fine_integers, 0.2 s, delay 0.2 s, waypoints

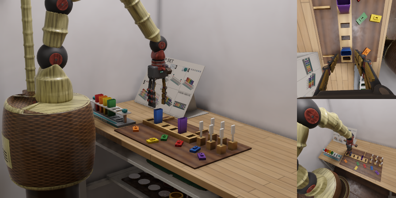R 533 8 138, 0 1 -100, -97 -23 0, 58. Base. Camera -406 -1923 767, 40 87 -28, 91 -42 0
53292,814,13770,-24569,19448,97,5836,0,0,0

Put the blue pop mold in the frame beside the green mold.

53464,630,13430,-24585,19466,-16,5837,32,2,-1
